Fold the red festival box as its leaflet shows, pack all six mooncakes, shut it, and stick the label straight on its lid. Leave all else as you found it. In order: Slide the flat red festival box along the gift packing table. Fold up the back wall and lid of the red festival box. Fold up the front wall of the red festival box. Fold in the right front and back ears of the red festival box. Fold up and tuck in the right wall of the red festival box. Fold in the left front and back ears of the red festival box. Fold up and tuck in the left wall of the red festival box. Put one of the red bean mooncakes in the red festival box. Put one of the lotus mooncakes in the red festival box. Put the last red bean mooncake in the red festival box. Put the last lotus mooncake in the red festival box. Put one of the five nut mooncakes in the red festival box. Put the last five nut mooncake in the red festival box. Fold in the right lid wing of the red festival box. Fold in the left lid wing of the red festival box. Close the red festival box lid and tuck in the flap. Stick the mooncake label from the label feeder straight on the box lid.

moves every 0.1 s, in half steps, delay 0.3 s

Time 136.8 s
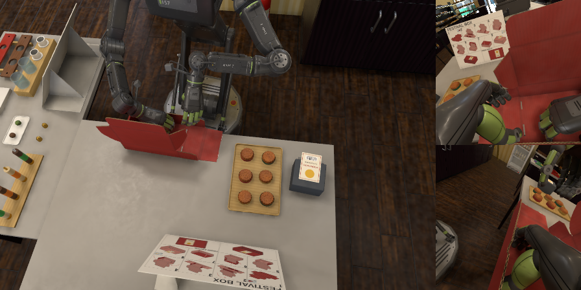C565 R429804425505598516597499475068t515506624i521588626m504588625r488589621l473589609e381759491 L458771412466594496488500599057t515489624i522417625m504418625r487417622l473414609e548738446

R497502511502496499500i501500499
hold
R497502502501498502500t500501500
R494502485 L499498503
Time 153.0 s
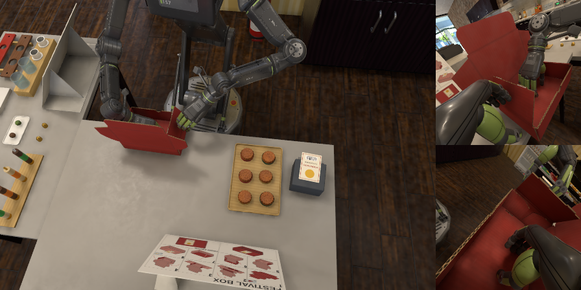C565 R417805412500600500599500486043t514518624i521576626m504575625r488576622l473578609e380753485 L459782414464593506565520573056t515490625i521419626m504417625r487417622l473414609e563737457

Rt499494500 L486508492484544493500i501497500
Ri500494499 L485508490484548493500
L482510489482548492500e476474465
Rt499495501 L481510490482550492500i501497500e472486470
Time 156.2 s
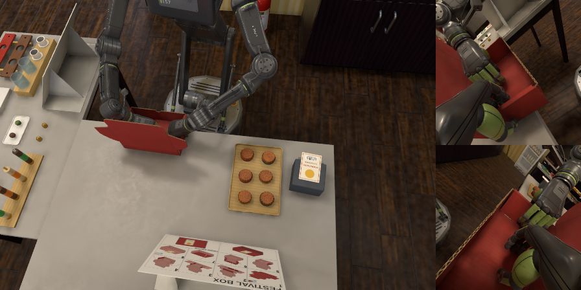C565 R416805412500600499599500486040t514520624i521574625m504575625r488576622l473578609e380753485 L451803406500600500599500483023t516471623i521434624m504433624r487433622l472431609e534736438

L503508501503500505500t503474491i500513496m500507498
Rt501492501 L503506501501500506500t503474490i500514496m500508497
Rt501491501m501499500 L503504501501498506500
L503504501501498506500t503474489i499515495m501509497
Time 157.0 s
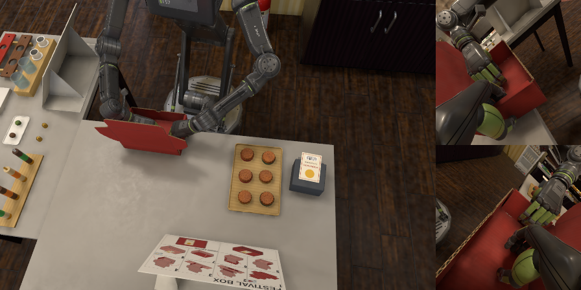C565 R416805412500600500599500486040t515520625i521575626m504576626r488576622l473578609e380753485 L453804406492600501598508483013t516465622i521437624m504436624r488436621l472435609e538738441

Lt503477490i499515495r500501500
Ri500507501 Lt504476489i500516494m500508497r500502500l500503500
L494498501499500498500t504474488i500517493m500510496
Rm499501500 L494504501500498491500r500502499l501503499
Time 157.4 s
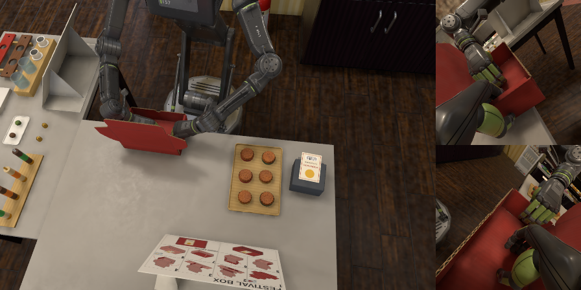C565 R416805412500600500599500486041t516519624i521574625m504575625r488576622l473578609e380753485 L454804406488599502598512483004t515460621i520442624m504441624r488439620l472439609e539739442

L493508504498498485500
L493514504497500483500
Rt500491501 L493518504496500481500
L495524503498500480500
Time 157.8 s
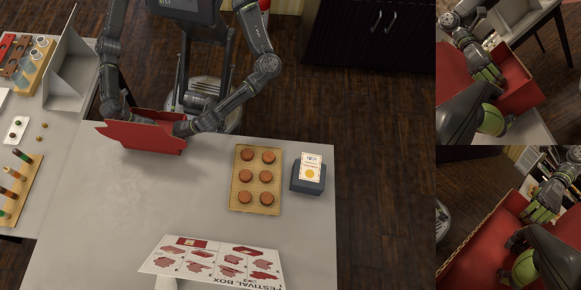C565 R416805412500600499599500486041t515519624i521575625m504575625r488576622l473578609e380753485 L454804406492600501598508483003t515461622i522443624m504442624r488441620l473440609e539738441

Ri501507501m500500501 L495526503497500483500t504471485i498515494m501507498r500501500
hold
hold
R492532507
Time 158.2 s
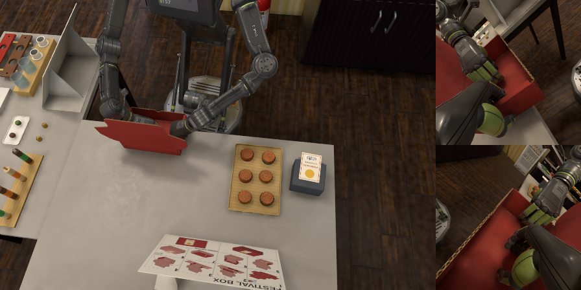C565 R416805412500600499599500486041t515519624i521575625m503575625r488576622l473578609e380753485 L453804406504600498598495483003t516462622i522444624m504443623r488441620l473442609e535735438

Rm501501500 Le495520507
Le494538517
Le491548525
Le486550528
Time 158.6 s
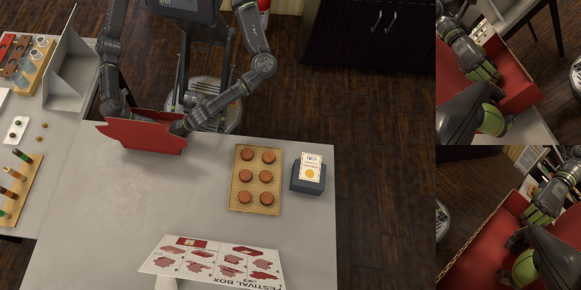C565 R416805412500600499599500486041t515519624i521575625m504575625r488576622l473578609e380753485 L453804406506600497598493483003t516462622i521443624m505443624r488441620l473442609e534735438

L498524501e484550529
Ri501506501 Le482550529
Le480548530
Le476546532
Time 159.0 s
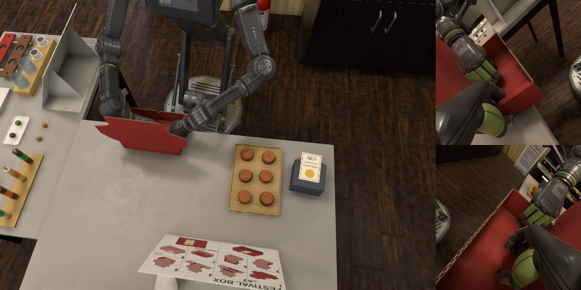C565 R416805412500600499599500485041t515519624i521575625m504575625r488576622l473578609e380753485 L453804406506600498598493483003t516462622i521444624m505443624r488441620l473442609e533742442

Le474544531
hold
hold
hold
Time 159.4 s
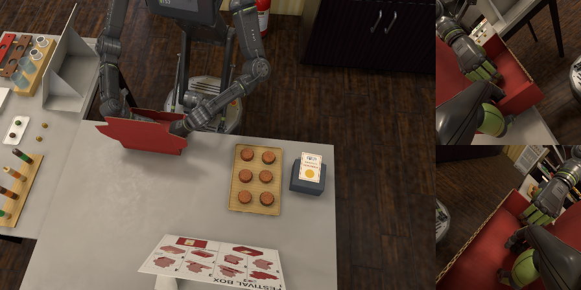C565 R416805412500600499599500485041t515519624i521575625m504575625r488576622l473578609e380753485 L453804406506600498598493483003t516462622i521444624m505443624r488441620l473442609e530750447

R491510508
R491486508
R495460503t500497501
R496436497t500505500i500497500
R496428497t500507499i499495499
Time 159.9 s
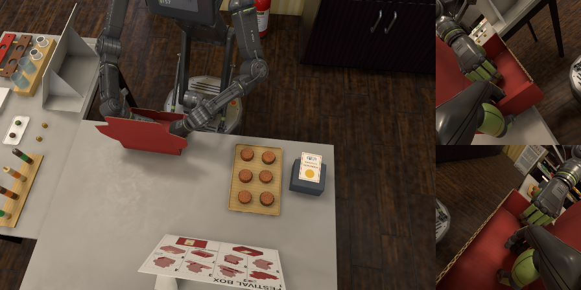C565 R416805412500600500599500485046t515515625i521578626m504576625r488576622l473578609e380753485 L453804406506600498598493483003t516462622i521444624m505443624r488441620l473442609e528753449

R495422498i499495499 L498520501
R495420498 L500514500
R489424501l500501500 L502506499497498499500
R465438524503508496500 L513504490
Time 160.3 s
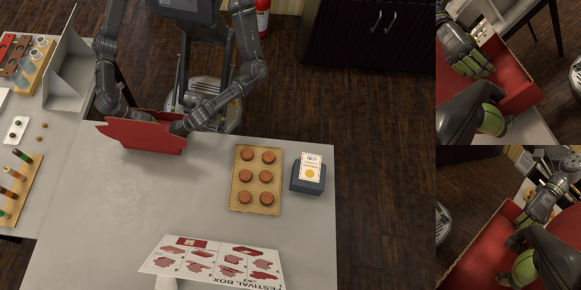C565 R415793413499600500599501486046t515516625i522578626m504576625r488576622l473578609e376751485 L453804406507600498598493483003t516462622i521444624m505443624r488442620l473442609e528753449

R442454548502518492500t500498500i500502500m500502500r500502500l500502500 L526504481
R438466560502532487500 L541504470
R448474559504544482500t500496500i500503500m500503500r500504500l500503500 L550504463
R455478555505548481500 L557504454500498500500
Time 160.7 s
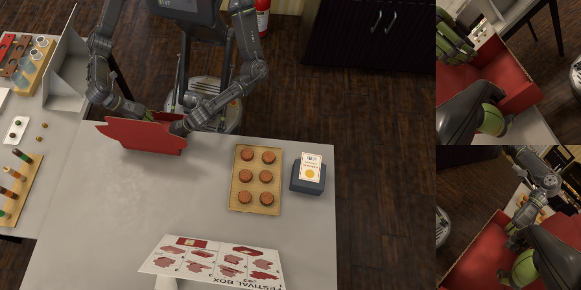C565 R412778414500600501599500483042t515518624i521576625m504576625r488576622l473578609e371748485 L454804405507600497598493483004t516461622i521443624m505442624r488441620l473442609e529753449

R456478552505548481500t500496500i500503500m500503500r500503500l500503500 L560504452i499516493m500509496
R455478550504550479500r500502500 L560504452
R454480553504550479500t500497500i500504500m500504500r500503500l500503500 L559502451499496498500
R455480555504548479500 L559502451
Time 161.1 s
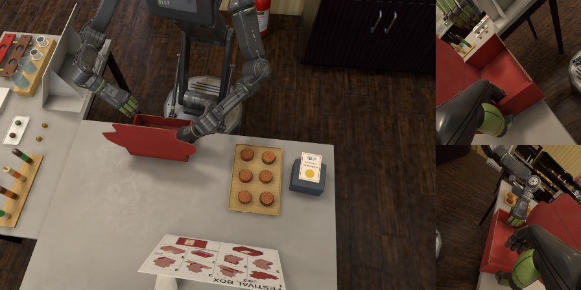C565 R399771428514599500587488452049t515514624i521579625m504579625r488580622l473582609e358755507 L464804396506600498598493483004t516461622i521443624m505442624r488441620l473442609e532750447

R459480550504544482500 L560502452
R475488533503528489500 L559502453
L557500454
L546500460498498501500
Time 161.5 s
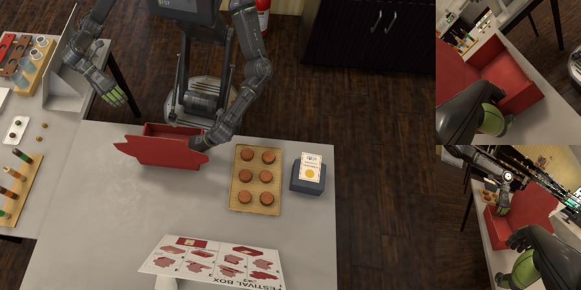C565 R391767437527596496564479426056t515512624i521582625m504583625r488583622l473585609e354757523 L474804387507600498599493484004t516461622i521443624m504442624r488441620l473442609e532747445

L536500471t503474488i499514494m500508497r500501500
L520500487t502481493i499511496m500505498r500500501
L510498497499498498500t501488495i499507497m500504498
L503496501t500496498i500503499m500502499r500500499
